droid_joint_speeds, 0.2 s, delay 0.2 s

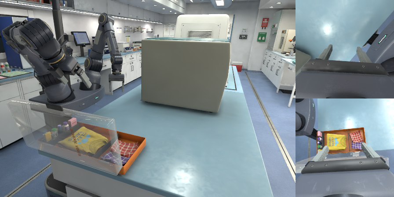R joints 45 32 28 49 1 107 -110, 468 -428 385, 1 59 -81, 100 -1 0, 108. L joints -21 15 -12 139 -24 31 -30, 286 160 160, 0 -9 -100, -87 -49 4, 79. Torso joints 595. Base. Camera 988 -972 579, -35 87 -34, 93 38 2

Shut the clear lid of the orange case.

[0.03, -0.04, 0.00, 0.04, 0.02, -0.01, -0.02, 0.02, -0.03, -0.03, 0.00, 0.04, -0.02, 0.00, 0.04, 0.28, 0.000, -0.085, -0.090, 0.00]
